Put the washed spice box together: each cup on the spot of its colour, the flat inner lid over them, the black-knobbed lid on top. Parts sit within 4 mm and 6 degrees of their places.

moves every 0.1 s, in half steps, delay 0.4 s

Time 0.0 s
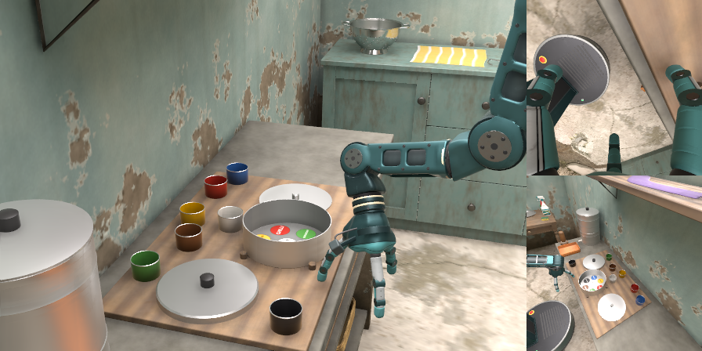C525 R550680512498600502480498598148t500416653i573542653m427542653e599597495

hold
R496484502501500502500t500506500i495497500m505497500
R491460505503500505500t500512500i490494500m510494500
R487440505506500515500t500511500i490494500m510494500
R488432504509500527500t500509500i491495500m509495500
R482424509512502532500t500506500i491495500m509495500
R472416515513506534500t500505500i491495500m509495500
R460412523512514532500t500505500i491495500m509495500
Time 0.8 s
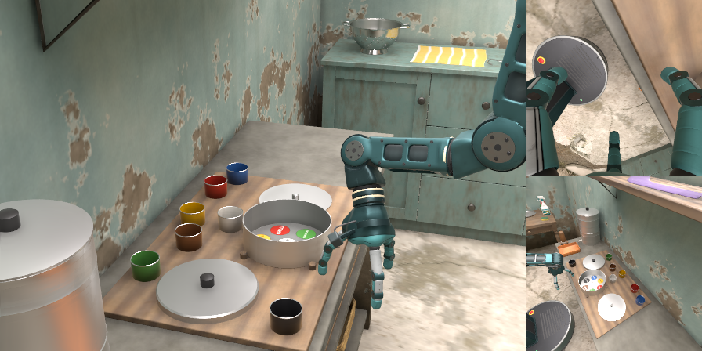C525 R548673513493600504480495598130t500426653i564537653m436537653e602598493

R451412532510520528500t500507500i491495500m509495500
R445410537508526525500t500508500i491495500m509495500
R445410537506528524500t500508500i490494500m510494500
R448408534503530523500t500508500i490494500m510494500
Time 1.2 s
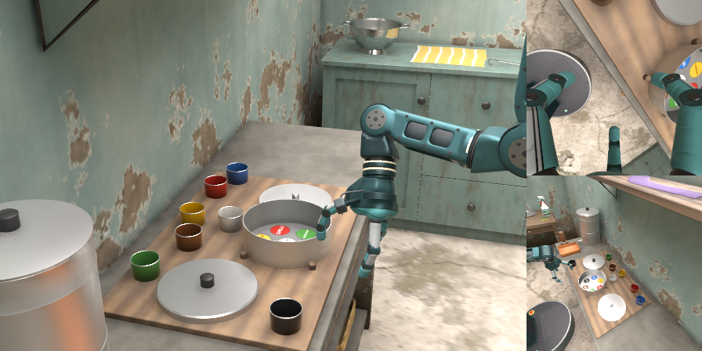C525 R542656516471595513487483598110t500434653i553531653m447531653e611598488

R451406532499530523500t500508500i490494500m510494500
R452404529497530524500t500508500i490494500m510494500
R455404526492530524500t500509500i489494500m511494500
R458404519490530523500t500512500i489494500m511494500
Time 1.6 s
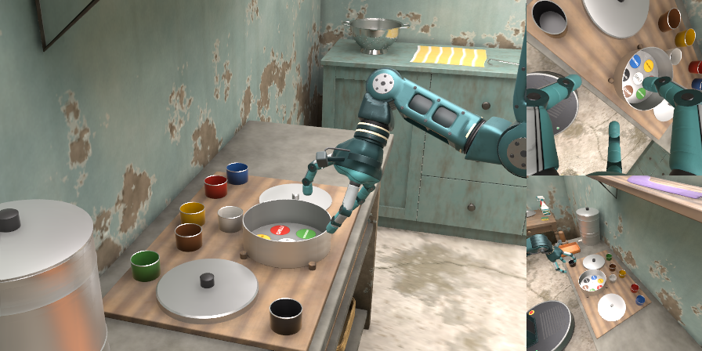C525 R531637524459588524510478597086t500444653i542524653m458524653e608598489

R461402516488528524500t500512500i489493500m511493500
R464400509486526525500t500513500i489493500m511493500
R467400506483526524500t500513499i490494499m510494499
R470400500482522525500t500513499i494497499m506497499
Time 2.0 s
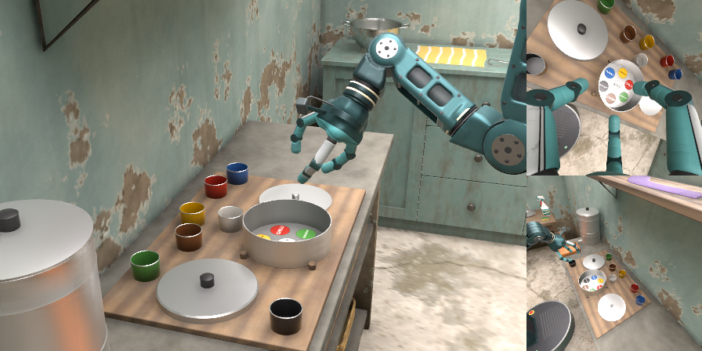C525 R521617529450582530534487593060t500455653i530517653m470517653e603598493

R474402493479520524500t500513500i496498500m504498500
R479410490478516523500t500503499i495497498m505497498
R483424489479512520500t500510496i483490492m517490492
R491450491487508514500t500503500i501500500m499500500
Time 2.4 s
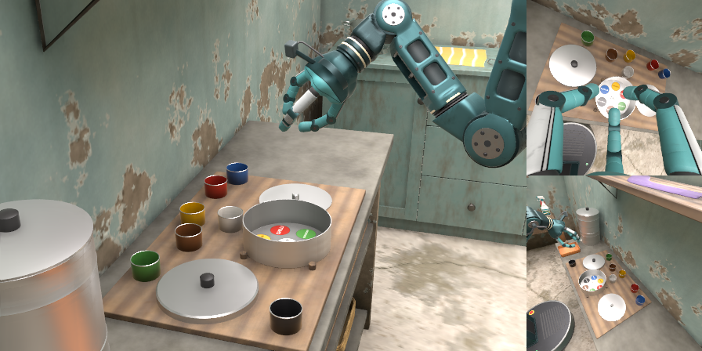C525 R514596530442576530551505586031t500471652i518511653m482511652e596597498

R495478496495504507500t500508498i494497497m506497497
R499494498t500497502i509505504m491505504
Rt500499502
hold
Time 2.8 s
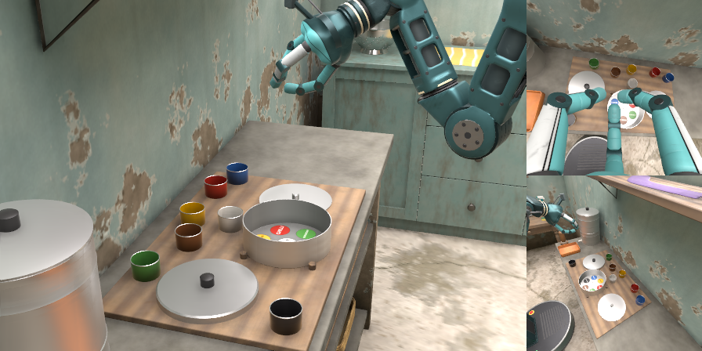C525 R511580528435571526557524579012t500482651i510506650m490506650e591595503

Rt500500501 B502500495
B506500482
B512500464
R497502504 B518499448
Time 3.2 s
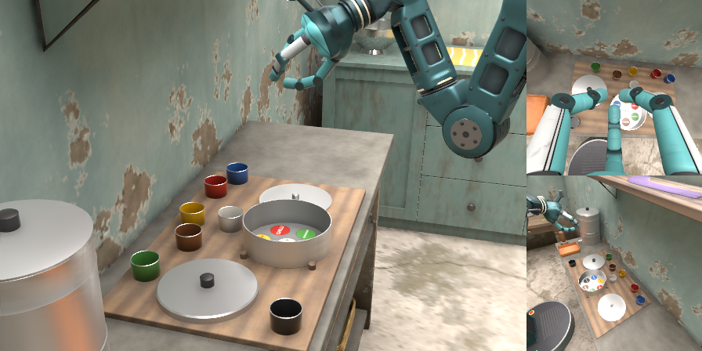C525 R510579528434571526557524579021t500481653i516509652m484509652e591595503

B522499436
B524499431
B523498431
B521499436
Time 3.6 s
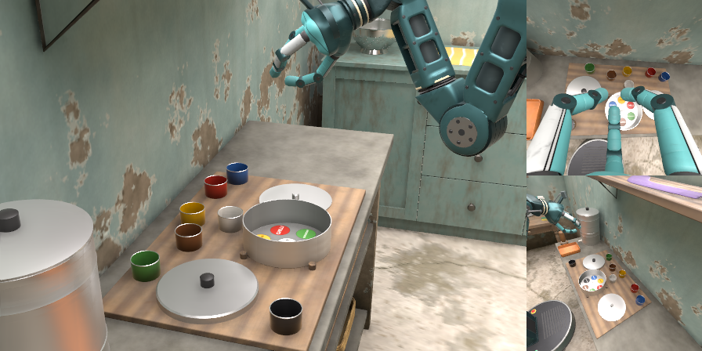C525 R511579539436570532563524573022t500481653i517510652m483510652e588595507

R504498499 B518499447
B513499464
B507500481
hold
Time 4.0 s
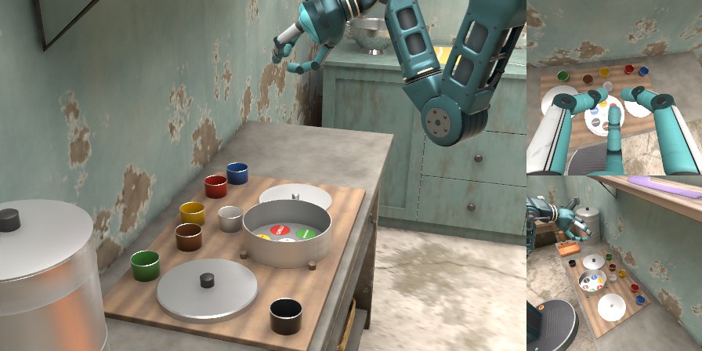C525 R515580567445571544578524558022t500481653i517510652m483510652e585595517

R500498494
hold
hold
hold
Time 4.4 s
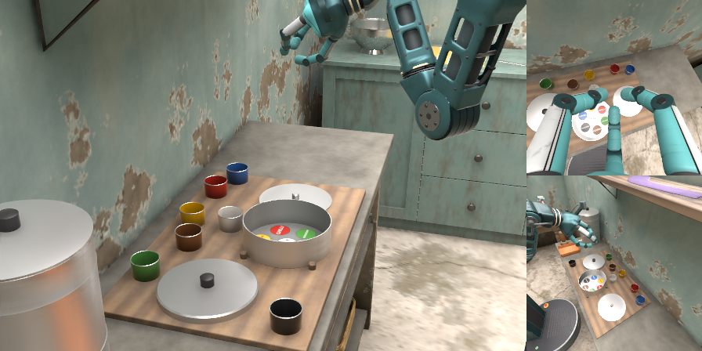C525 R517580574447571547581524554022t500481653i517510652m483510652e584595522

hold
R499502501
R500506500e500506500
R501516499e500516500
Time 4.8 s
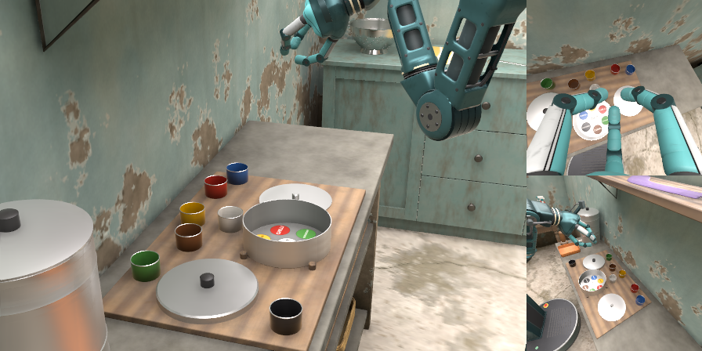C525 R517580572447571547580524554022t500481653i517510652m483510652e584595521

R501526499e499528501
R500536500e500538500
R499546501e503544497
R499556501e505546491
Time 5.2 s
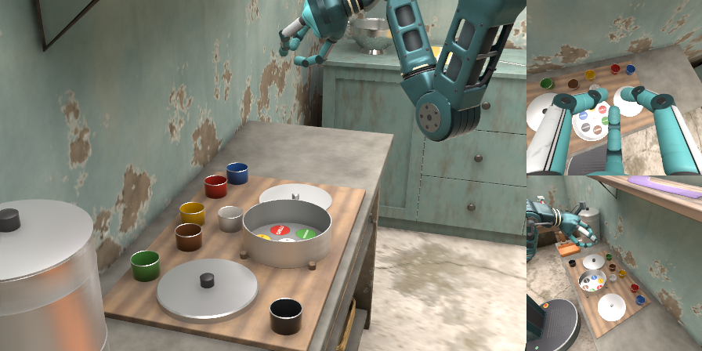C525 R517581572447571547580524554022t500481653i517510652m483510652e584597521

R500550500e503546494
R501546499e503544497
R501544499e501544499
R500542500e499542501
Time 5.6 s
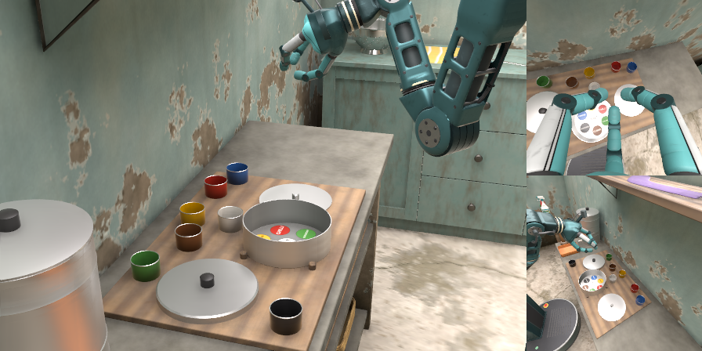C525 R517591573447571547580524554022t500481653i517510652m483510652e584605520

R500542500e499542501
R500540500e499542501
R500542500e500542500
R500540500e499542501
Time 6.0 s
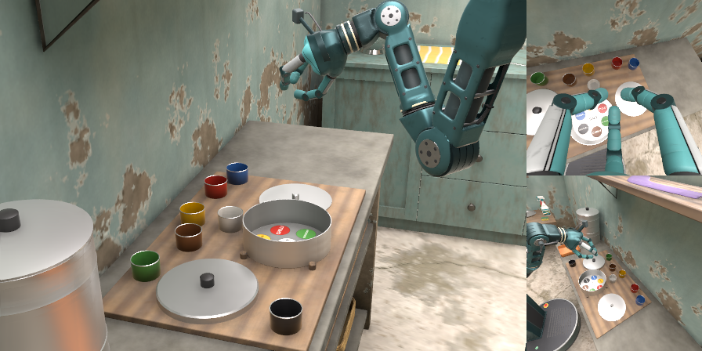C525 R517601573447571547580524554022t500481653i517510652m483510652e584614520

R500544500e500544500
R500542500e499544501
R500544500e499544501
R500542500e499544501
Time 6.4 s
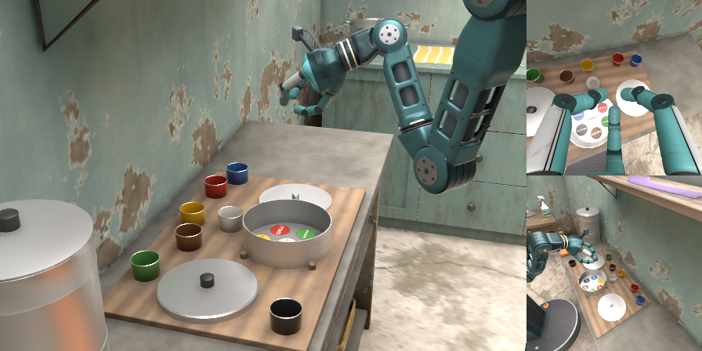C525 R517609573447571547580524554022t500481653i517510652m483510652e584623520

R500542500e500544500
R500544500e501544499
R500546500e501544499
R500544500e500544500
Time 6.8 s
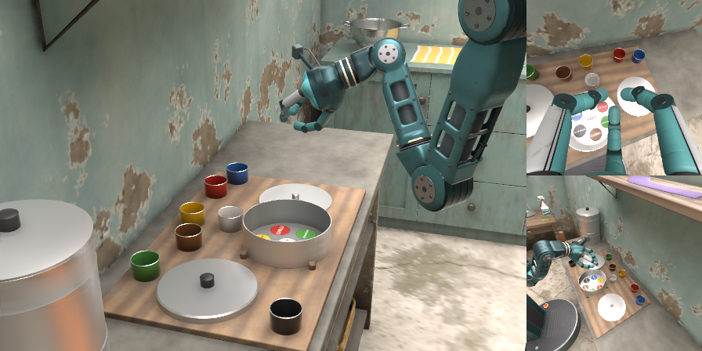C525 R517619573447571547580524554022t500481653i517510652m483510652e584632520

R500542500e499544501
R500542500e499544501
R500538500e496542504
R500530500e493540510
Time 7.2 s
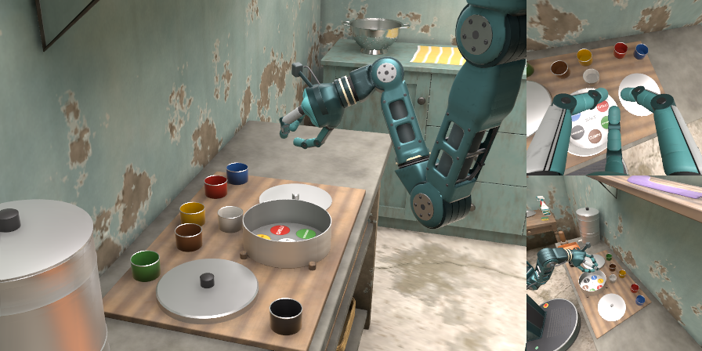C525 R517628573447571547580524554022t500481653i517510652m483510652e584641520

R500520500e495528509
hold
hold
hold
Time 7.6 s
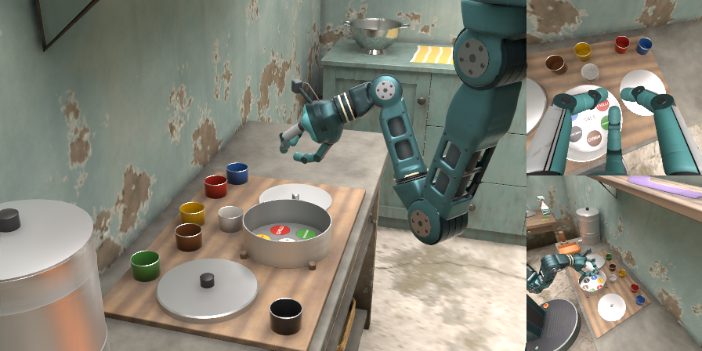C525 R517635573447571547580524554022t500481653i517510652m483510652e584650521

hold
hold
R490514523493508505500t500498500i502501500m498501500
R479526549485514508500
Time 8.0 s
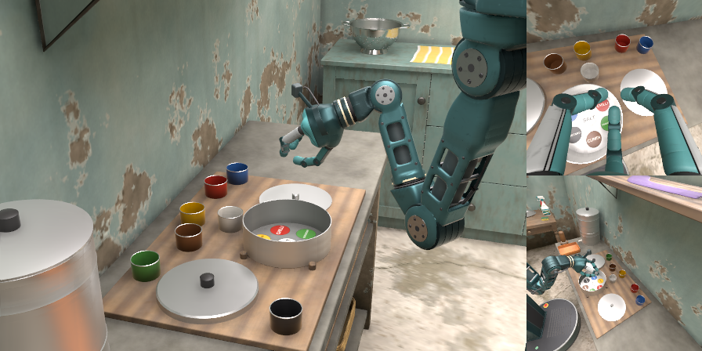C525 R517636573447571547580524554022t500481653i517510652m483510652e583651521

R473536571478520512500
R469542581475524515500
R467546586474526517500
R467546586472526515500
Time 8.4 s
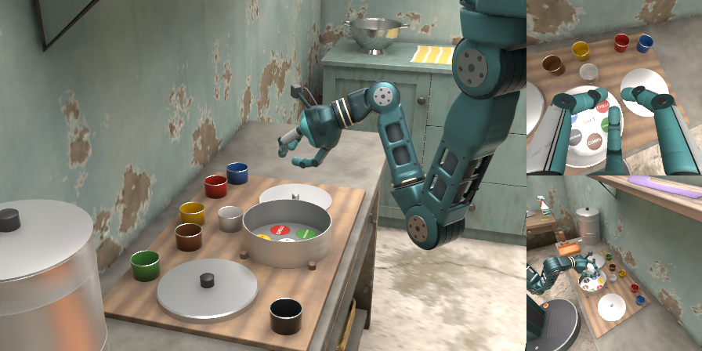C525 R514639579447572545583531547025t500479653i518511652m482511652e583651522

R467544586474526514500
R468544588475526515500
R468544588474528517500
R467544586474528517500
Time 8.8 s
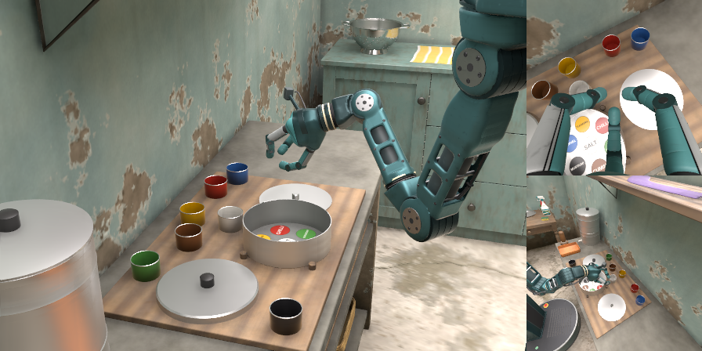C525 R507648596447575540585547524026t500479653i519511652m481511652e581649528

R466544588475526515500
R467544586475526515500
R468544588474526517500
R468544585474526517500
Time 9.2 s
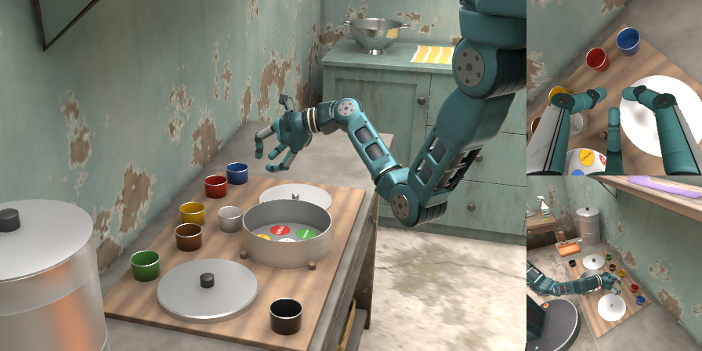C525 R501657612446576536582557502026t500479653i519511652m481511652e577645537

R472538575478524512500
R478530559483518509500
R487516535490512505500
R496506513
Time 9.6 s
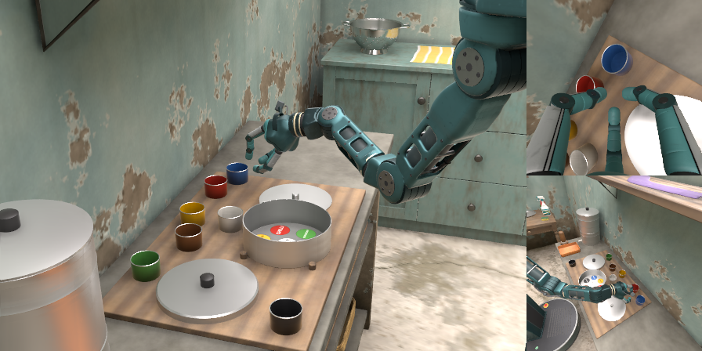C525 R494666629444577531573564476026t500479653i519511652m481511652e571637549

hold
R499500499501500501500
hold
R500500500
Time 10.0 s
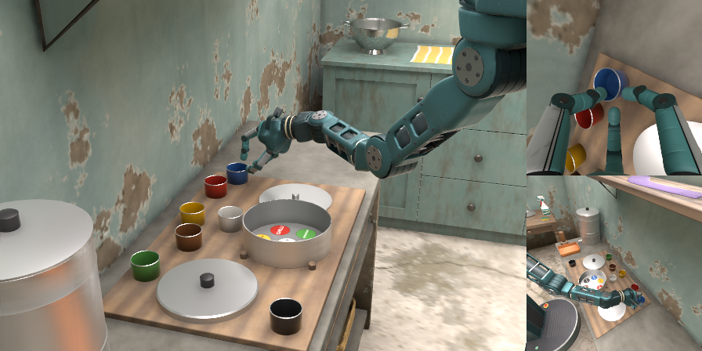C525 R491670637443577529568564464026t500479653i519511652m481511652e567630556

R500502500
R496516502
R490530502
R490536502
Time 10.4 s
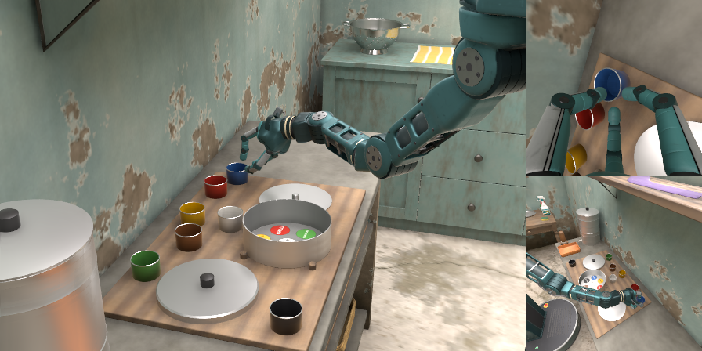C525 R491670637443576530568564465026t500479653i519511652m481511652e567630556

R494530503
R499520501
hold
hold
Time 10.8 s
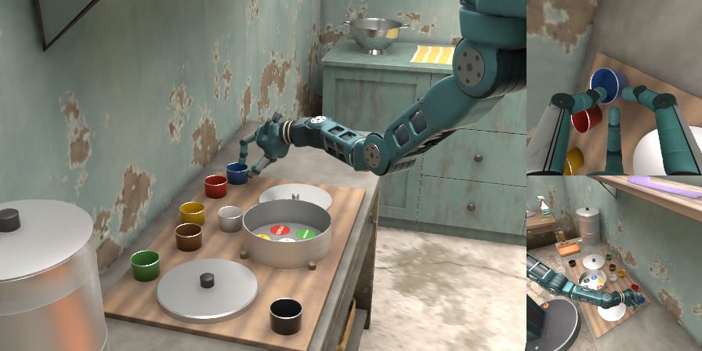C525 R490676638443576530568564465026t500479653i519511652m481511652e566628558

hold
Rt500506500i496498500m504498500
hold
Rt500506500i496497500m504498500
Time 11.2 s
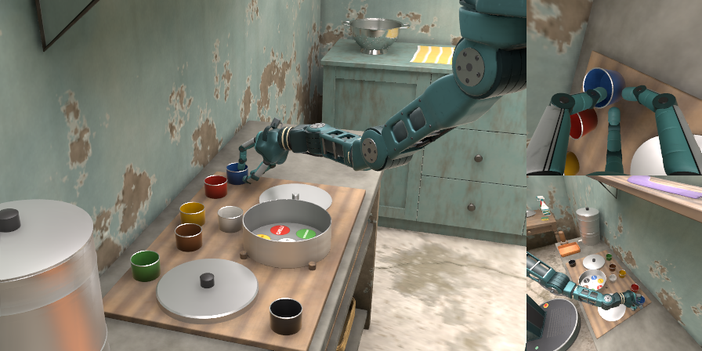C525 R490677638443576530568565465026t500479653i519511652m481511652e565627558

Rt500506500i495497500m504497500
Rt500506500m504497500
Rt500506500i495497500m504497500
Rt500506497i493496496m506496496
Rt500514491i481489487m518490488
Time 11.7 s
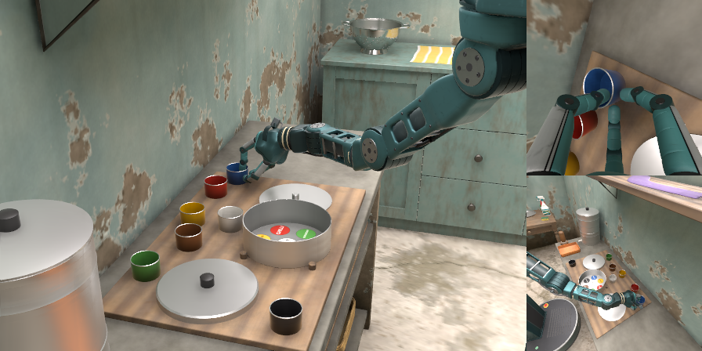C525 R490677638443576530568564465015t500486653i514508653m485508653e565627558

Rt500523484i472484477m527484478
Rt500525482i473484477m527485478
R500486497499498499500t500524484i480488484m521488483
R500464494500496497500t500519488i487492491m514491490
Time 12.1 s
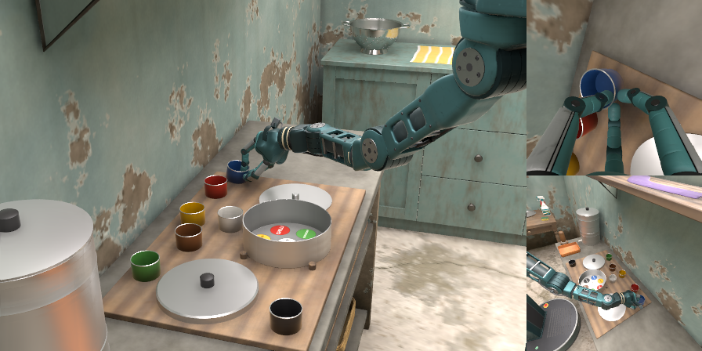C525 R490677638443576530568564465003t500491652i509505651m491505650e565627558

R503446479500492494500i487492491m514491490
R509442451498488487500i487491491m514491490
R518450424496484483500i487491491m514490490
R523462404496482480500t500522486i484489488m517488487
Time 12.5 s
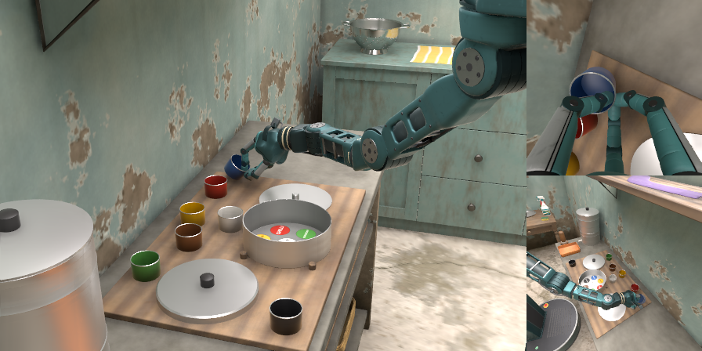C525 R490676637443577529569564465000t500490652i506503649m493504649e566628558

R524472394495482479500t500524483i482487485m519487484
R524476391495480479500t500527481i479486482m522485481
R524476391495480479500i479486482m522485481
R524476389495478479500i480485483m521485482
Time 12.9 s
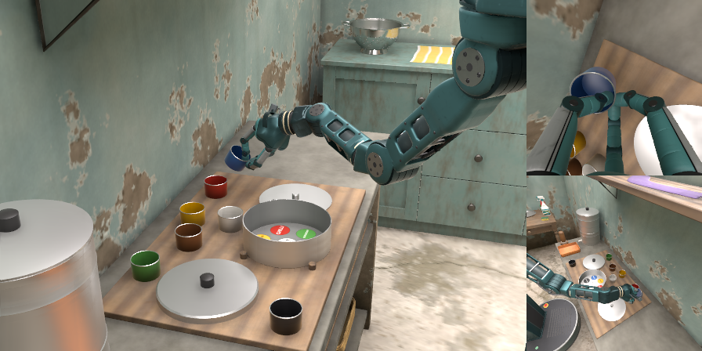C525 R493664624449583523578555472000t500490652i506503649m493504649e569636549

R522476390495478479500t500526482i480485482m521484481
R522478390493478478500i480485483m521484482
R522478390493480478500i480485483m521484482
R522476390495478479500i480485483m521484482
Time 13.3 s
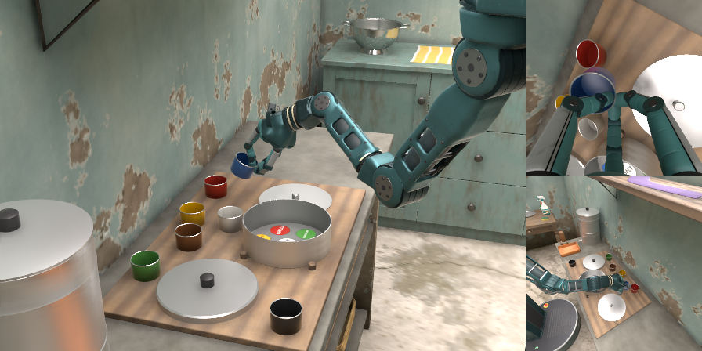C525 R498659601460590514589542482000t500491652i506503649m493504649e571642540

R522476390496478478500i480484483m520483482
R522476390496478478500i481484483m520483482
R522480393495480479500i481484483m520483482
R521488397493480480500t500526481i481484483m520483482
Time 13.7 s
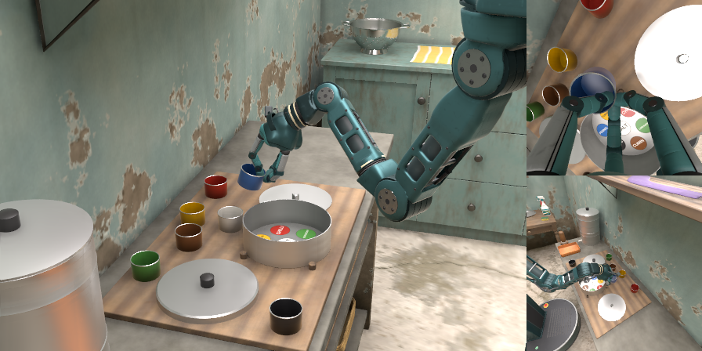C525 R503655582471595508595530492000t500490652i506503649m493504649e570645534

R516504414495482482500i481484483m520483482
R510522442495484485500i481484483m520483482
R504526471495490490500t500525483i486486487m514486487
R501516490t500516491m516491488
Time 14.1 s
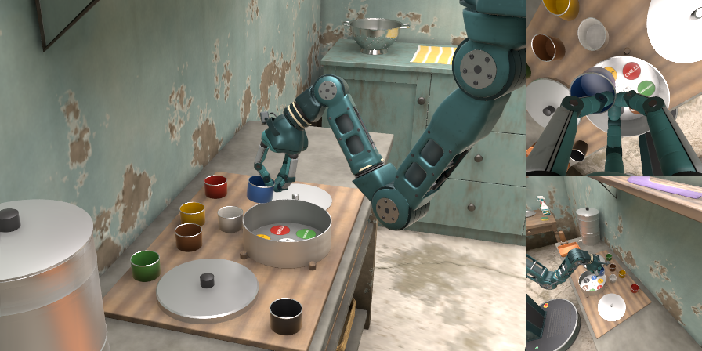C525 R509651557486599502599514506000t500490651i506503649m493504649e567646528

Rt500519488i480489484m519489485
Rt500500502i502501504m497502504
hold
Rt500502501m499501503
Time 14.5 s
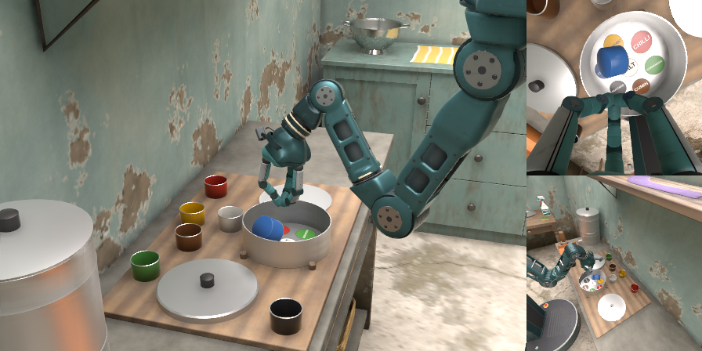C525 R511655549493600499599507513000t500493650i505503648m495503648e568647525

Rt500504500i497498501m502499501
R500502503t500497500i502501500m498501501
R502508513506510500500t500491499i507504499m493504500
R504516525510524498500t500486499i512507499m488507500
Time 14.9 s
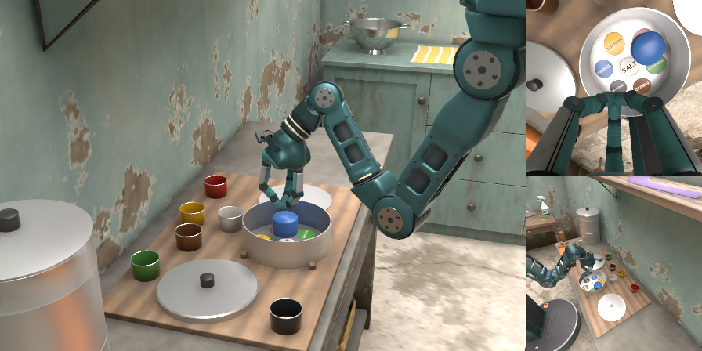C525 R511655549493600499599507513001t500491653i507504652m492505652e568647525

R503520532513532498500t500483500i516509500m485509500
R503520535513532498500t500482500i517510501m484509500
R504520537513532498500t500482500i517510500m484509500
R504520537514532499500t500484500i515509500m485509500
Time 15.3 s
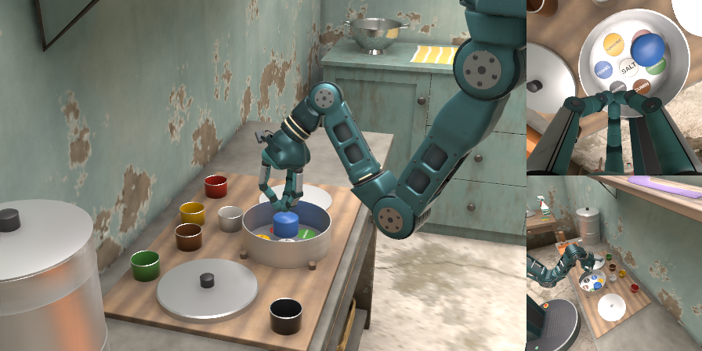C525 R511656551494600501599506508009t500486653i510506652m489506652e569648524

R503520535514532499500
R504522534513532498500
R503522535513532498500
R501520534513530498500
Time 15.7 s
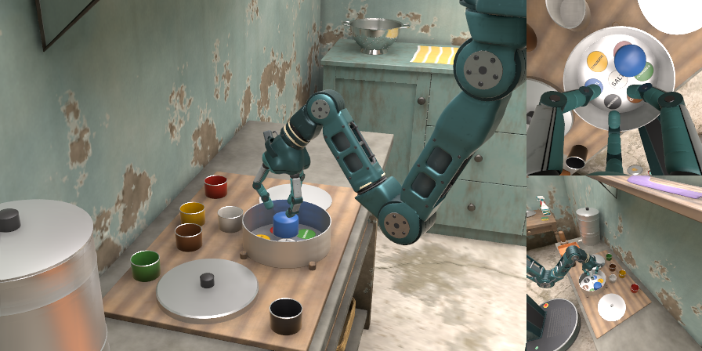C525 R512661559497599512598506483058t500462653i532519652m468518653e571649521

R501512523510520498500
hold
hold
hold
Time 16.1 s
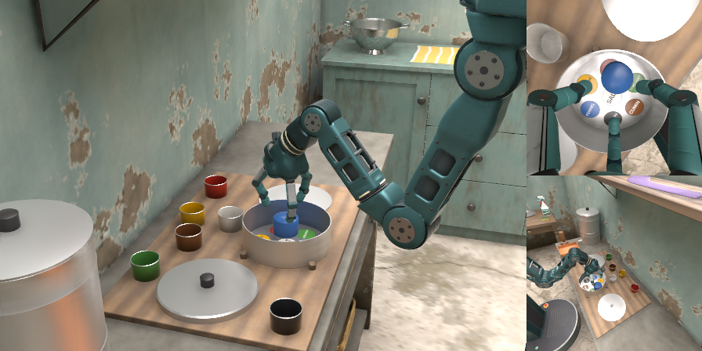C525 R513665567502598521592507462070t500457653i537522652m462522652e572649519

R501516499
R501532499
R503540500499502501500
R500538500
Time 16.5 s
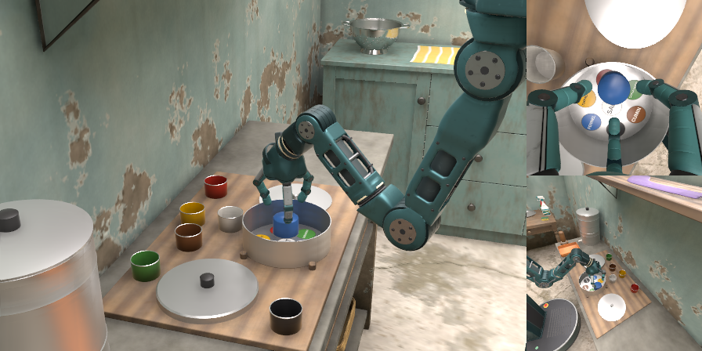C525 R513665568503597523591507458070t500457653i537522652m462522652e572650519

R500536500
R500532500
R500518500
hold
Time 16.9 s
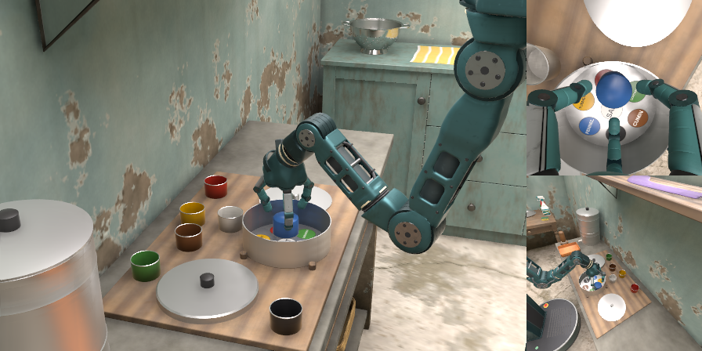C525 R513671568503597523590507458070t500457653i537522652m462522652e575651516

R500500500
hold
Rt500503500i498499500m502499500
Rt500505500i496498500m504497500
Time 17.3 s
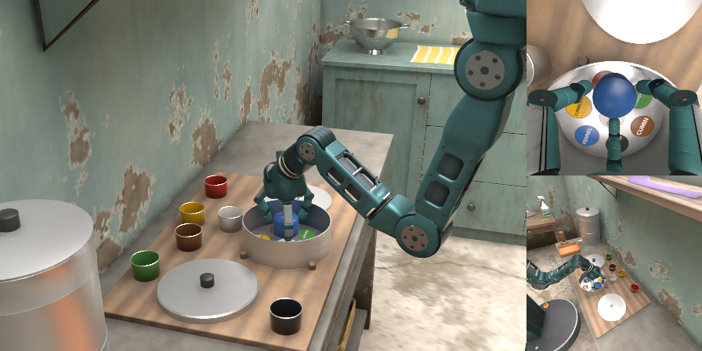C525 R513677568502597522590507458070t500457653i537522652m462522652e577651515

Rt500505500
Rt500506500i496498500m504497500
Rt500502500i496498500m504497500
Rt500500499i501500500m504497500
Rm504497500
Rm504497500
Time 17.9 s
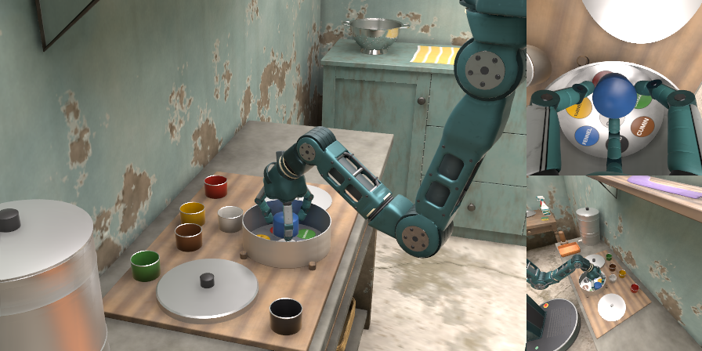C525 R513677568502597522590508458062t500461653i535520652m466519653e577651515

Rm504497500
Rt500499500m504497500
Rm504497500
Rm505497500
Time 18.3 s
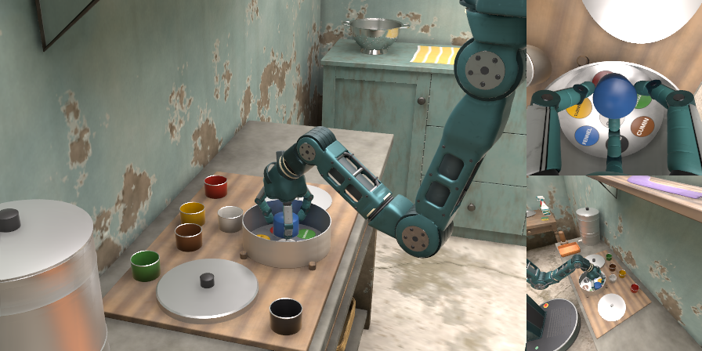C525 R513677568502597522590508458059t500461652i535520653m471517653e577651515

Rm505497500
Rm505497500
Rt500502500i496498499m504498498
Rt500509498i487493497m511494495
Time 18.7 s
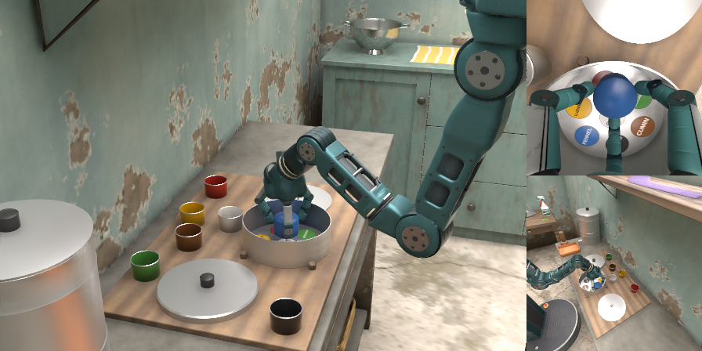C525 R513677568502597522590508458056t500460652i536521653m476514653e577651515

Rt500516496i480488493m517490490
Rt500517495i479488493m518489490
R500496500
R500480500
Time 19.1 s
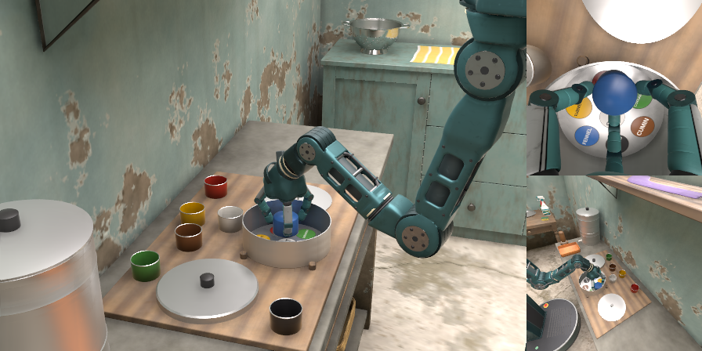C525 R513677568502597522590508458052t500461652i535520652m480512652e577651515

R500458500
R500440500500496508500m516490492
R501430501499494518500
R503428503500490527500
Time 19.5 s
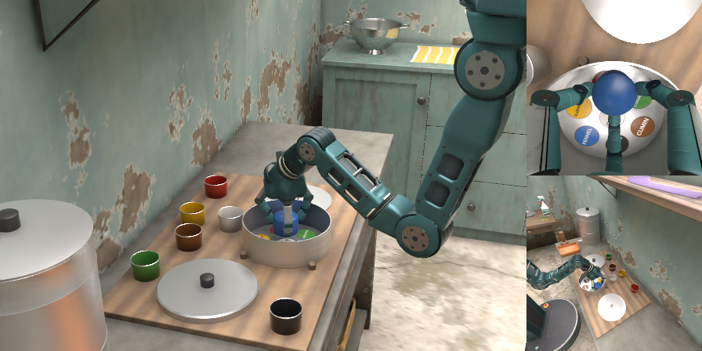C525 R513676568503597522590507458050t500462652i534519652m481511651e577651516

R499434507499488531500
R488448519497488536500
R475462534499488537500
R465484544499486537500
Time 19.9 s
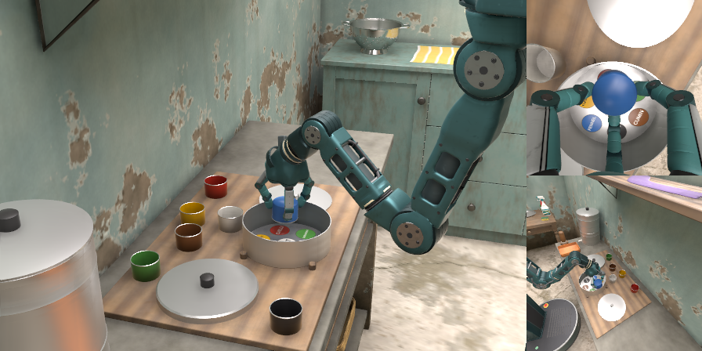C525 R513664568493597522590515460050t500462652i534519652m481511651e576651518

R461504548499486537500
R462514550499486537500
R462518547499488537500
R461518548499488537500
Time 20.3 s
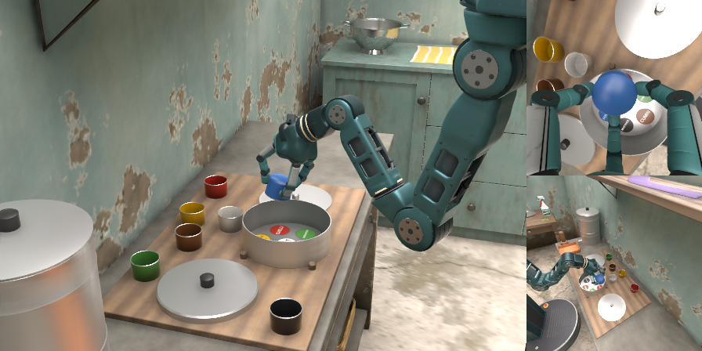C525 R509654573468592520587537468050t500462652i534519652m481511651e578651521

R461518548499488537500
R461518548499486537500
R461520548499486537500
R462520547499488537500
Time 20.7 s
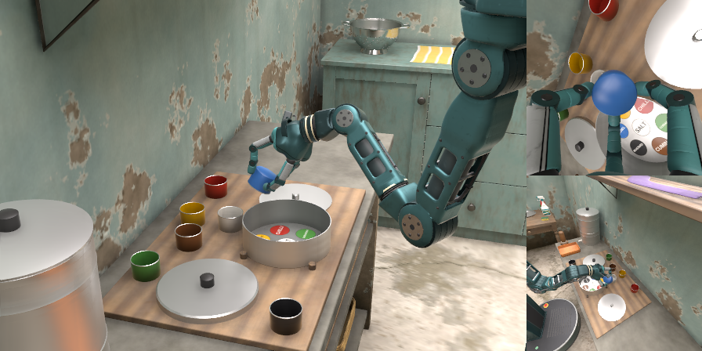C525 R500656583443581514578558476050t500462652i534519652m481511651e581651524

R464524545500488535500
R470530538500488533500
R477532528500490530500
R488520516499496518500i480487493m515491492
